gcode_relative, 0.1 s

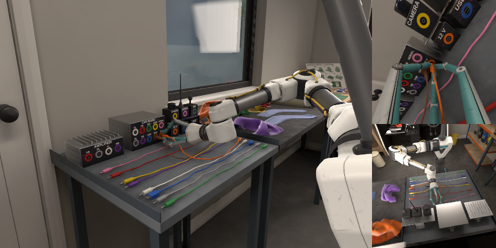R 830 -183 25, 96 6 -27, -27 -2 -96, 4, tips 0 -16 197, 3 3 199, -4 3 199. Base. Camera 88 522 357, 64 -72 -26, -75 -66 0

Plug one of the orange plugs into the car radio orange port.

G91 G1 X2.0 Y0.1 Z-0.1 A0.0 B0.0 C0.0 S24.8
